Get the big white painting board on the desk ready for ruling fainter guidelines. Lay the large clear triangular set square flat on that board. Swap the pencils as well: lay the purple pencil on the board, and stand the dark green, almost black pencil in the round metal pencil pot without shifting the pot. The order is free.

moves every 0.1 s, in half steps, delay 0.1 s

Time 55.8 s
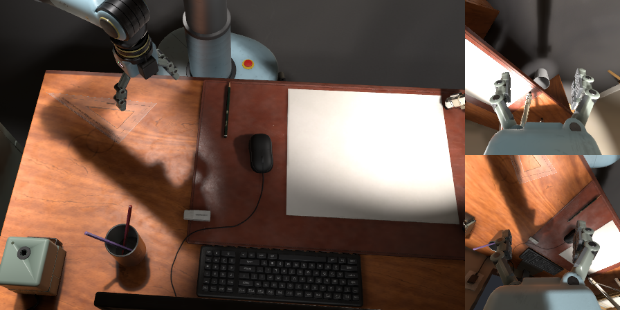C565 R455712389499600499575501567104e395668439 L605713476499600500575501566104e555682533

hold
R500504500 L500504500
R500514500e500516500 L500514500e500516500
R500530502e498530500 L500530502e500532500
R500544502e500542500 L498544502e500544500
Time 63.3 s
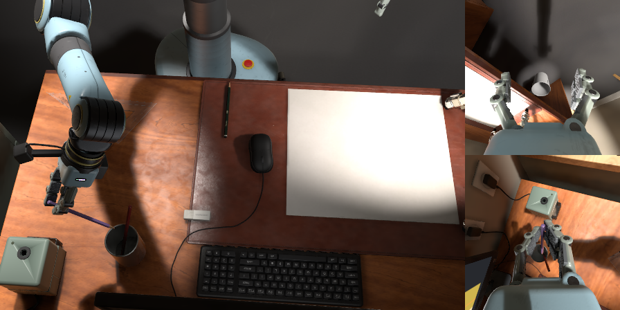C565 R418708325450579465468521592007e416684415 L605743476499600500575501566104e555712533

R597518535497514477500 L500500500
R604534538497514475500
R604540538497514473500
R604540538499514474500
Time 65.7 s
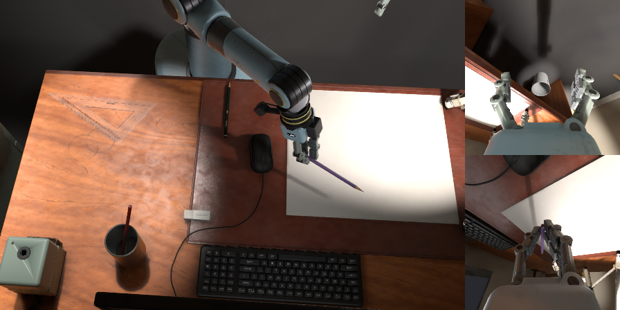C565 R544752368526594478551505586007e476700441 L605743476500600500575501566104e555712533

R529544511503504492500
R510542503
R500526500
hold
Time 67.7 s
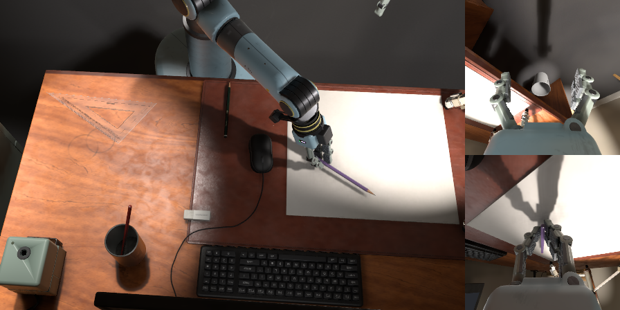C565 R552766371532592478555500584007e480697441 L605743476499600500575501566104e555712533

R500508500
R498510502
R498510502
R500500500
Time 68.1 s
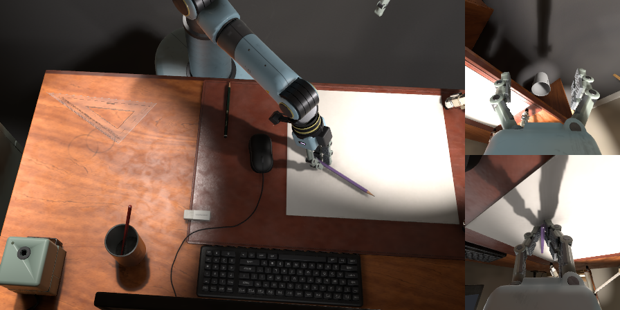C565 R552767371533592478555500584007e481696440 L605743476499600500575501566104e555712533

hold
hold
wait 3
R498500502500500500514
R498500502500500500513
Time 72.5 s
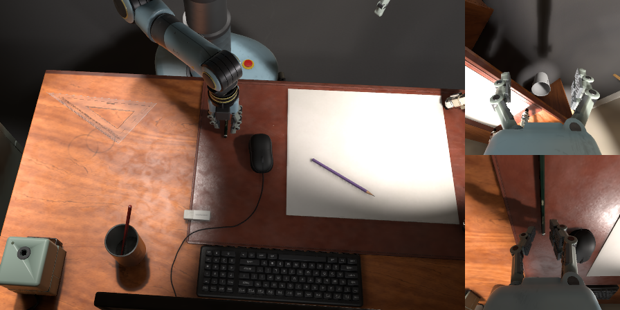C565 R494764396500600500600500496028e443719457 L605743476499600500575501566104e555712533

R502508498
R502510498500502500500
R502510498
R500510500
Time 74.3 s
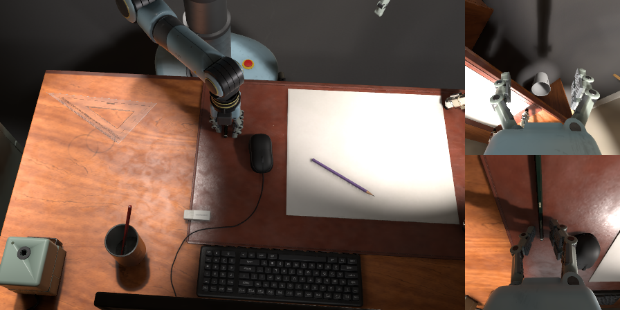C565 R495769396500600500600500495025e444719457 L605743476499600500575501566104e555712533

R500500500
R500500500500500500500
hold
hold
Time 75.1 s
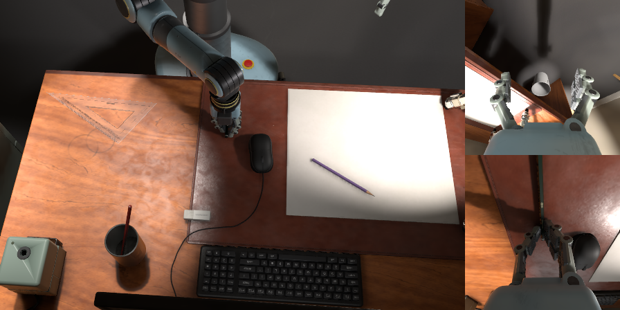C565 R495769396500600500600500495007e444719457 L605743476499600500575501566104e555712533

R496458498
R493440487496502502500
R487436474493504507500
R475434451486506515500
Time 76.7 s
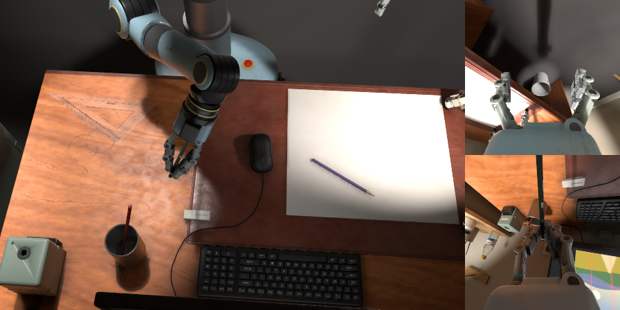C565 R467721344456575450589527463007e446705432 L605743476499600500575501566104e555712533

R454460412466508518500
R456464410464506518500
R458468413464504516500
R455470414464504516500
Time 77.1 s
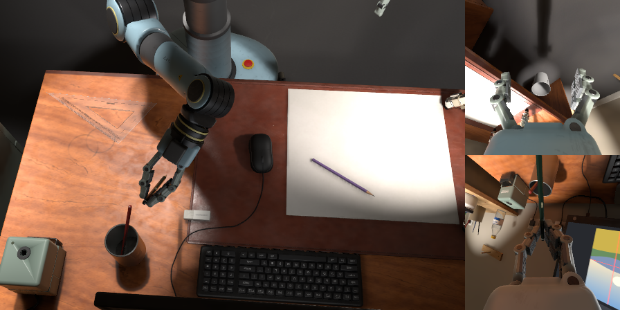C565 R458714328446558439583528452007e447701427 L605743476499600500575501566104e555712533

R455472414464504516500
R459476417466502514500
R464480425468500513500
R474496447477500509500
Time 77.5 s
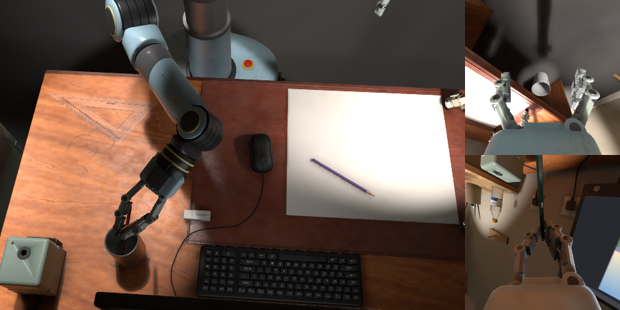C565 R449708311437535430578524442007e448695421 L605743476499600500575501566104e555712533

R487512470485498504500
R497514488494498501500
hold
hold
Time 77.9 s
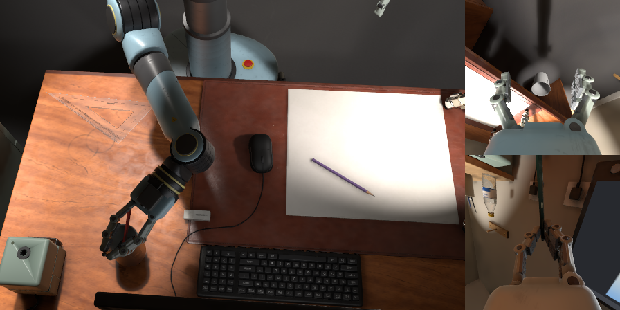C565 R445709303436523427577520439007e450690418 L605743476499600500575501566104e555712533

hold
R497516506500500502500
R494534513
R496552520
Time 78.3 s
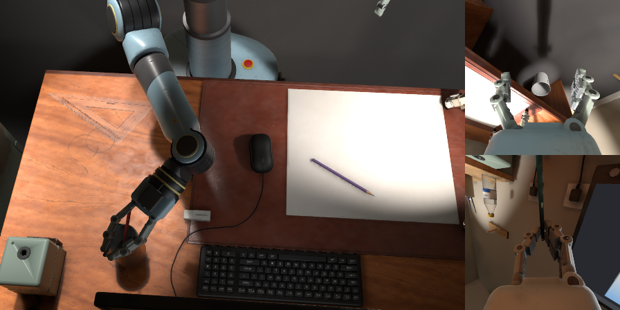C565 R444713304436523427577521439007e450691419 L605743476499600500575501566104e555712533

R498560522
R500566522
R500564522
R500558520
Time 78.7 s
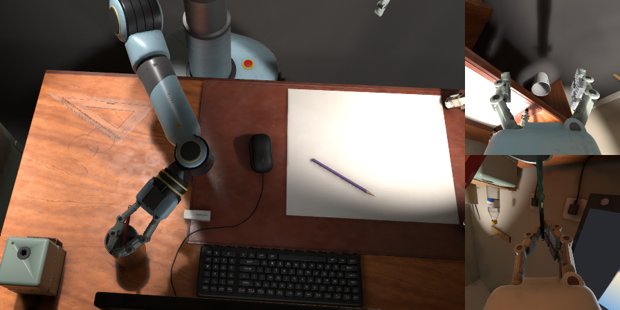C565 R444726308436523427577521439007e451694422 L605743476499600500575501566104e555712533

R498550518
R498536514
R501526510500500500519
R501514506
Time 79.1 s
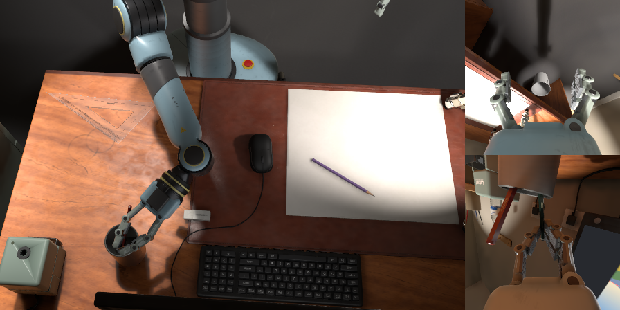C565 R444734311436522427577521439008e452695423 L605743476499600500575501566104e555712533

hold
hold
hold
hold
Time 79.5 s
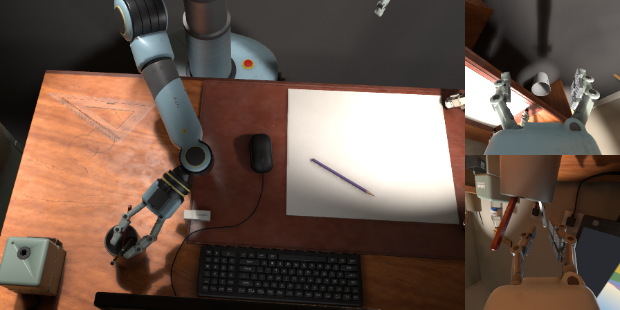C565 R444735311436523427577521439026e453695423 L605743476499600500575501566104e555712533

hold
hold
R498498500
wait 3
R514488518
R526472533
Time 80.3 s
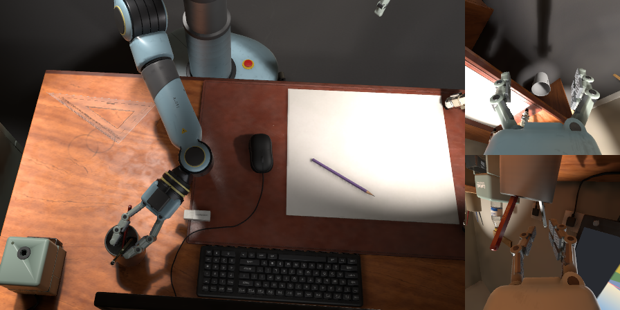C565 R444735311436523427577521439026e453695423 L605743476499600500575501566104e555712533

R533448542
R528426541502502498500
R511432546507502493500
R490454553514504485504
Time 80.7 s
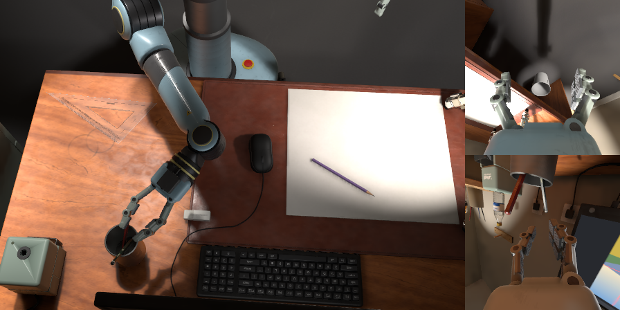C565 R450725319436524427577521440026e449703430 L605743476499600500575501566104e555712533

R477492564521504478500
R476524574525502475506
R475542580527502473500
R475544580527504473500
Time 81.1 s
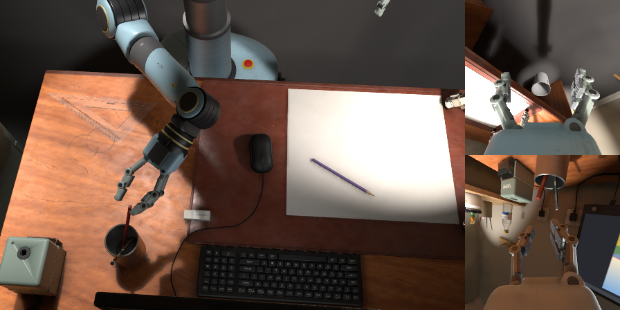C565 R448723334442545432580517442032e433710437 L605743476499600500575501566104e555712533

R475544580527506473500
R475546580529504473504
R477544580529504473500
R477544582529504473503
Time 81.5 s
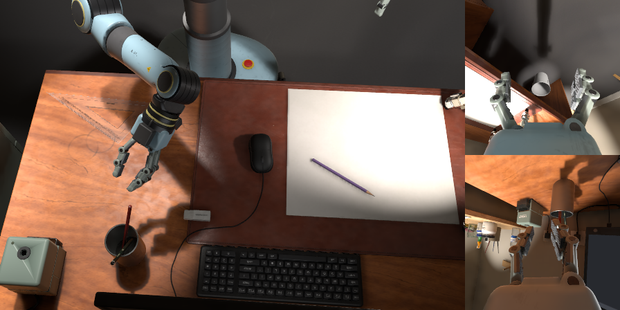C565 R444731348451565442582512444036e422710441 L605743476499600500575501566104e555712533

R477544582529506471500
R475544582529506471500
R477542580531506473500
R477542582531504473504
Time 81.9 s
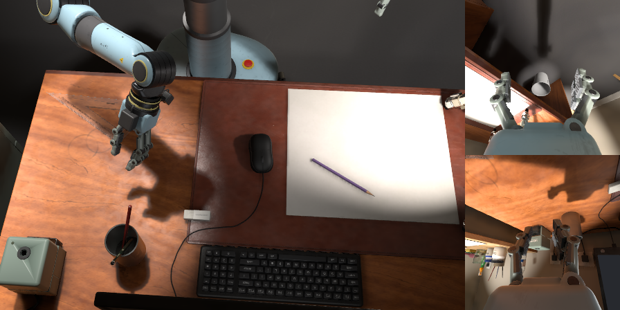C565 R439742367466585460582506443039e398703443 L605743476499600500575501566104e555712533

R479540582531504473500
R477540582531506473500
R477540582531506471503
R477542582529506471505
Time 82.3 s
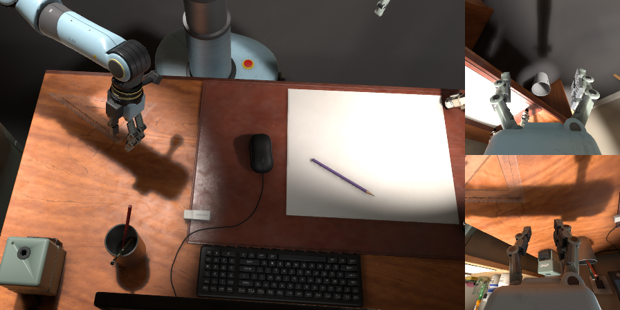C565 R436749382480595477582504443043e384693443 L605743476499600500575501566104e555712533

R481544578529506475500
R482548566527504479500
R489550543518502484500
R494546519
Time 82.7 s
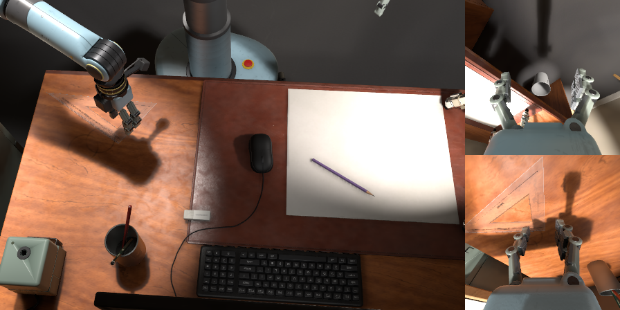C565 R432759398496600497581501441048e372677443 L605743476499600500575501566104e555712533

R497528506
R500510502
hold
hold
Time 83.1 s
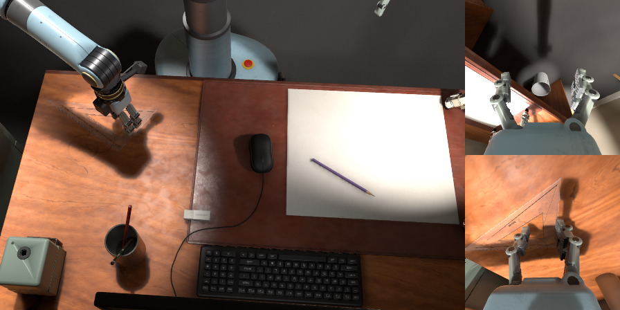C565 R431766400500600500580500440048e372681447 L605743476499600500575501566104e555712532

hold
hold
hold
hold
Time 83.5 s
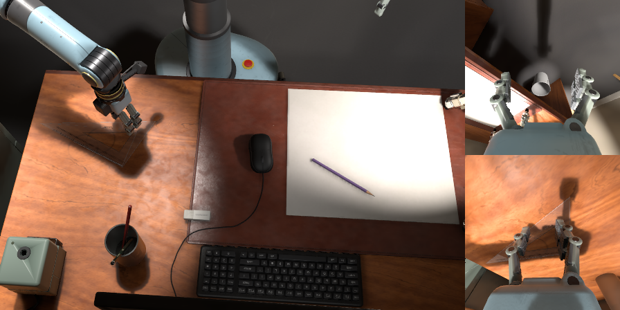C565 R431766400500600500580500440048e372681447 L605743476499600500575501566104e555712532

R504498482502496500500
R506498460502492500500
R511498437500486500500
R512500427498482500500
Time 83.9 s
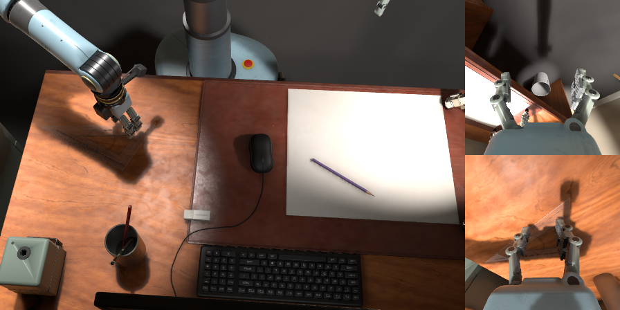C565 R432765396500600501582500443048e375684446 L605743476499600500575501566104e555712533

R513500437500484500500
R509502457500490500500
R504502478
R501500492
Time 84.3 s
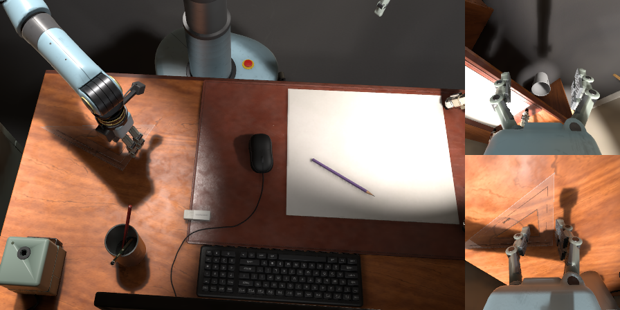C565 R434766383500600501588500452048e385692443 L605743476499600500575501566104e555712533

hold
hold
hold
R502504502
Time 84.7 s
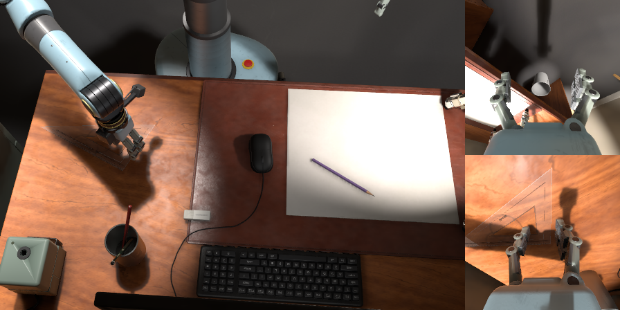C565 R434766382500600501588500452048e385693443 L605743476499600500575501566104e555712533

R502508502498498502500
R504512502
R504510502
R502510500
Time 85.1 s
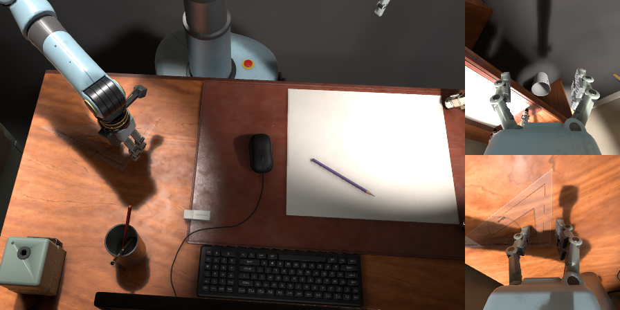C565 R435768383499600500588500452048e386694443 L605743476499600500575501566104e555712533

R502510500
R502512502
R500512500
R500510500
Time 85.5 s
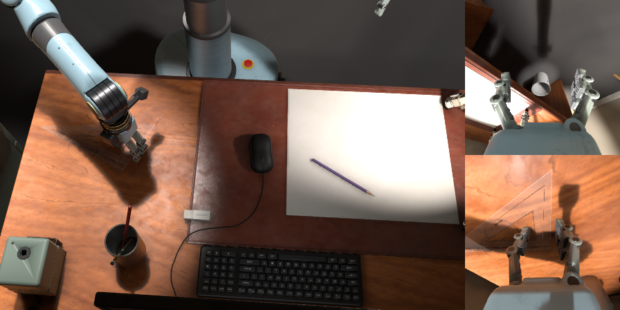C565 R435770383500600500588500452048e387696445 L605743476499600500575501566104e555712532

R500500500
hold
R500500500
hold
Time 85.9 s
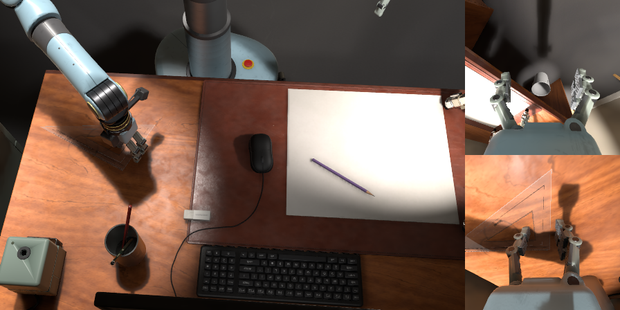C565 R435770383500600500588500452048e387696445 L605743476499600500575501566104e555712533

hold
hold
R498500500500500500482
hold
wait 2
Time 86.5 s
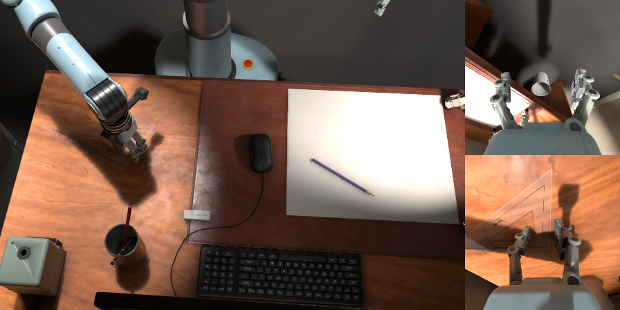C565 R435770383500600499588500452039e387696445 L605743476499600500575501566104e555712533

hold
hold
R497502510500494500500
R496504518500486500500
R493504529502476500500
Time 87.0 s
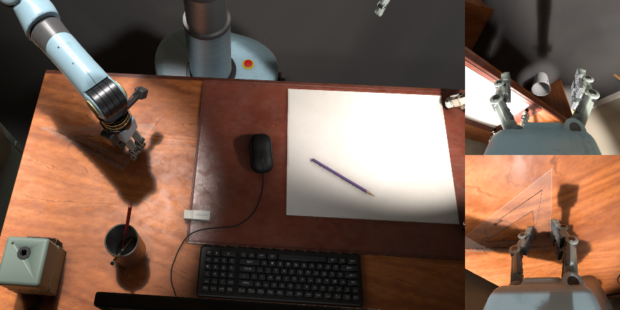C565 R435770383500600499589500455032e387696445 L605743476499600500575501566104e555712533

R492504535502470500500
R490504539500466500500
R491504541500466500500
R489504541502466500500
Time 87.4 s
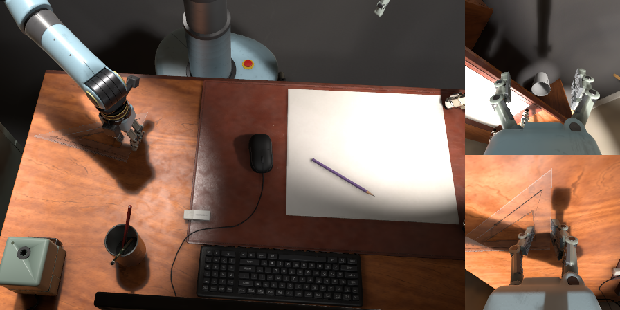C565 R433770390500600499597500475032e382693447 L605743476499600500575501566104e555712532

R492504539502466500500
R490504539502466500500
R489504541502466500500
R489504541500466500500
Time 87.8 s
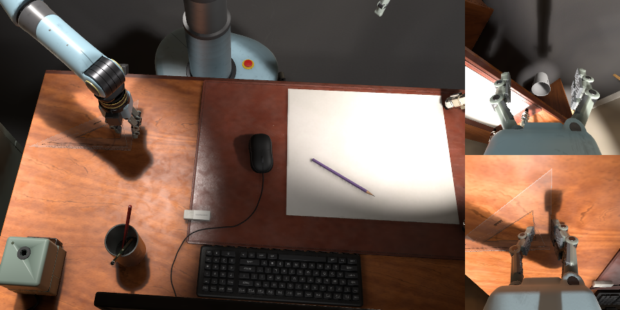C565 R432770398500600499600500499032e377689449 L605743476499600500575501566104e555712533

R489504541500466500500
R489504541502466500500
R489504541502466500500
R490504539500466500500
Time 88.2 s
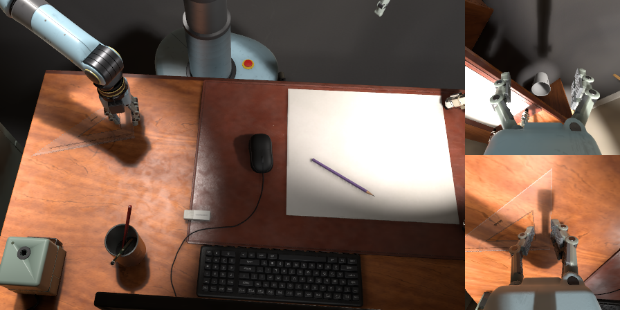C565 R430770406500600500596500527032e371683451 L605743476499600500575501566104e555712533

R490502539500466500500
R490502539502466500500
R492502537502466500500
R492502537500468500500
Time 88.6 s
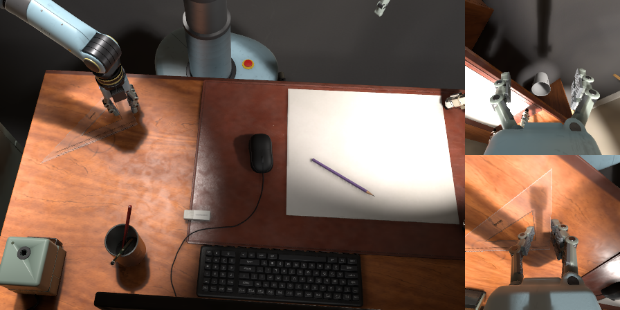C565 R429770413500600500588500547032e368679452 L605743476499600500575501566104e555712533

R490502539500468500500
R490502539500466500500
R492502537500466500500
R492502535500466500500
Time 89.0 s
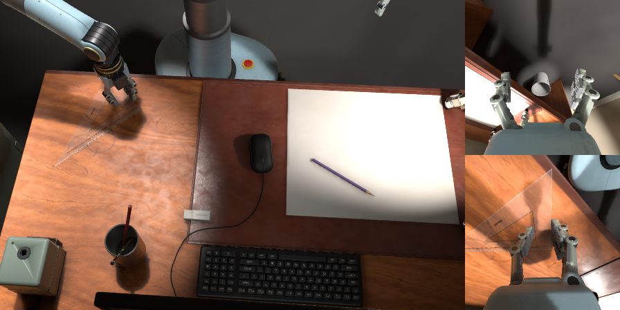C565 R427770421500600499575500567032e365675453 L605743476499600500575501566104e555712533

R490502537502466500500
R490502537500466500500
R492502537500468500500
R492502531500474500500
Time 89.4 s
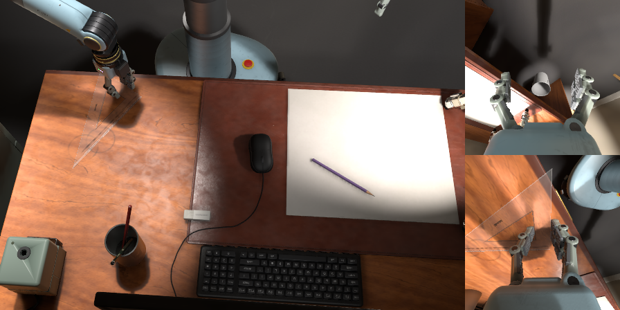C565 R426770428500600499556500583032e363672454 L605743476499600500575501566104e555712533

R494502521500482500500
R497502512500490500500
hold
hold
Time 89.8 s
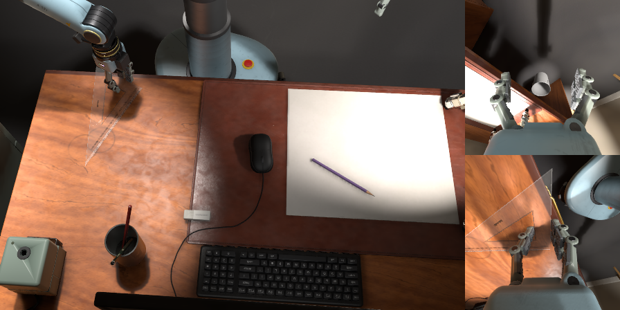C565 R425770432500600500546500589032e362670455 L605743476499600500575501566104e555712533

hold
R500504500500502500506
R502506504
R508506517
R516506534
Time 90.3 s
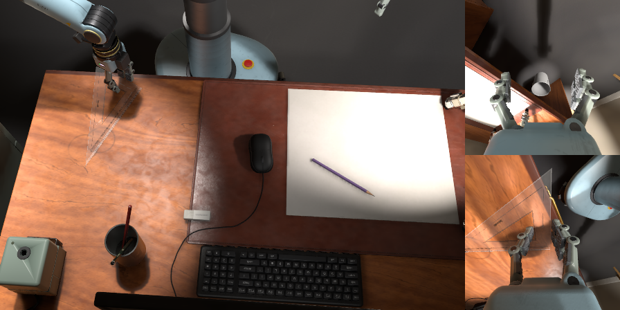C565 R425770433500600500546500589037e362671456 L605743476499600500575501566104e555712533

R525506549502500498500
R530506558
R529506560
R530506556
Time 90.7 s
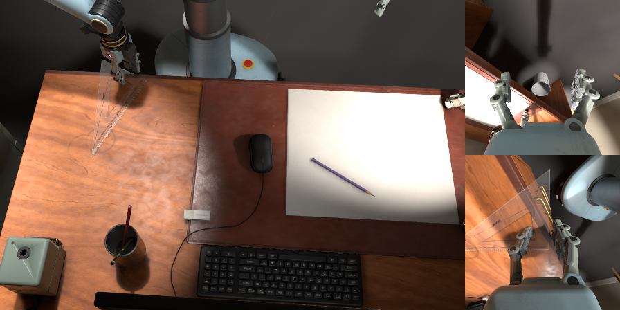C565 R430770442500600499546501589039e363683474 L605743476499600500575501566104e555712533

R528506552
R525506543504502498461
R515506526
R507500509
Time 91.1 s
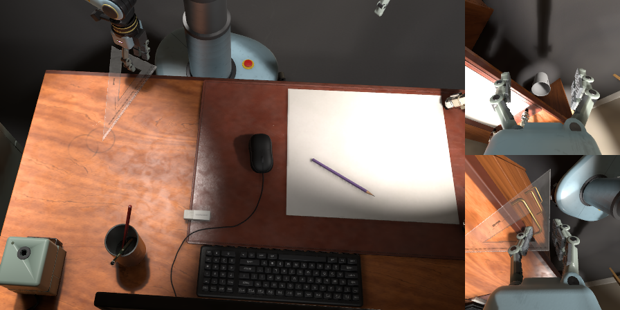C565 R434771451500600499546501589038e367690487 L605743476499600500575501566104e555712533

hold
hold
hold
hold
